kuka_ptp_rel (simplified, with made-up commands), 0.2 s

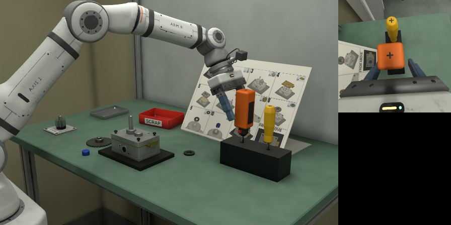R joints 14 38 69 -30 66 82, 693 -265 157, 4 -48 -87, -100 -8 0, 74. Torso joints 448. Camera -182 -963 491, 63 72 -29, 75 -66 -2

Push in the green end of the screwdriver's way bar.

PTP_REL {A1 -2.89, A2 -0.46, A3 4.86, A4 -9.68, A5 -2.06, A6 8.48}
